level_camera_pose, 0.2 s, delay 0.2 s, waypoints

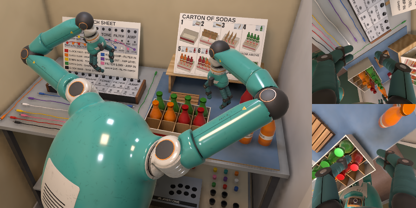R 234 730 919, 7 100 4, 63 -1 -78, 57, tips 0 -38 145, 12 37 147, -12 36 147. L -242 678 1129, 21 96 19, 69 -28 67, 49, tips 0 34 145, 12 -32 147, -12 -33 146. Base. Camera 955, -1 63 78, 100 2 0
R558683480507600504563499422057t500500500i500500500m500500500 L440669532521596519569472567049t500500500i500500500m500500500 B500500500

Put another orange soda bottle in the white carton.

R582684477507600506568499427057m500501500 L440669532521596520568471567049t500499500
